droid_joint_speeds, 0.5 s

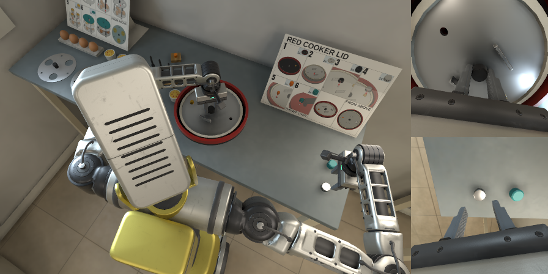R joints 116 104 -114 113 -95 93 -82, 292 -483 98, 0 0 -100, 100 4 0, 49. L joints 89 13 -90 81 -91 89 -85, 466 6 106, 0 0 -100, -45 90 0, 28. Torso joints 430. Base. Camera -82 -144 957, 44 14 -89, 26 -96 -3

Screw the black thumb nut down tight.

[0.00, 0.00, 0.00, 0.00, 0.00, 0.00, 0.00, 0.56, -0.01, 0.00, -0.01, 0.00, -0.01, -0.01, -0.36, 0.84, 0.000, 0.000, 0.000, 0.000]
